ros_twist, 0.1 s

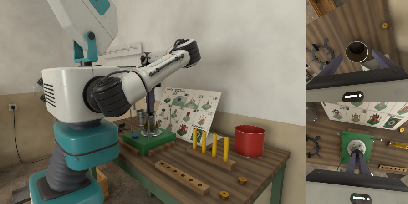R 395 27 188, 0 -1 -100, 0 -100 1, 12. L 568 335 126, 0 0 -100, 97 -26 0, 118. Base. Camera -178 -694 398, 62 76 -18, 77 -64 -3

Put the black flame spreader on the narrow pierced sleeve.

right_twist: {linear: {x: 0.000, y: 0.005, z: 0.000}, angular: {x: 0.00, y: 0.00, z: 0.00}}
right_gripper: {position: 0.000}
left_twist: {linear: {x: 0.000, y: 0.000, z: 0.000}, angular: {x: 0.00, y: 0.00, z: 0.00}}
left_gripper: {position: 0.118}
cmd_vel: {linear: {x: 0.000, y: 0.000}, angular: {z: 0.00}}
